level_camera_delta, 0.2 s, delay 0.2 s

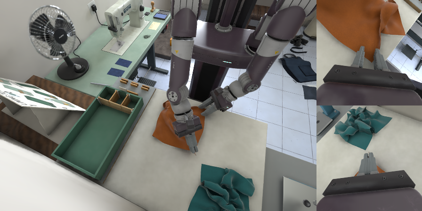R 112 600 187, 27 68 -68, -93 0 -37, 2. L 188 637 381, -65 75 -10, -15 0 99, 30. Base. Camera 657, -3 84 54, 100 4 0

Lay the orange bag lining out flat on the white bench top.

R500500500500500500502 L500504507500490500500 B500500500
